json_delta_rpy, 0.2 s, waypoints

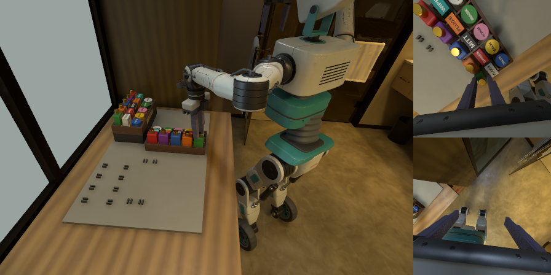R 362 -87 442, 0 0 -100, 0 -100 0, 128. L 152 470 112, -10 -5 -99, 41 -91 0, 28. Base. Camera -470 880 664, 64 -47 -61, -55 -83 6

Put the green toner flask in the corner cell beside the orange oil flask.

{"left": {"grip": 0.27}}
